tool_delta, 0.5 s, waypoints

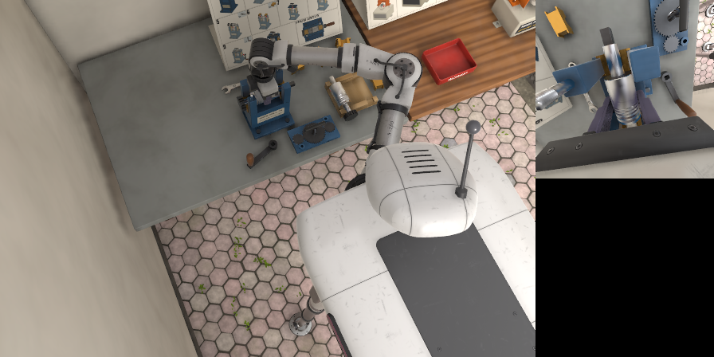R -26 1452 787, 0 100 1, 39 0 -92, 41. Base. Camera 1587, -1 94 34, 100 1 0

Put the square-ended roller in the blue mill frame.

R501501503500500500515
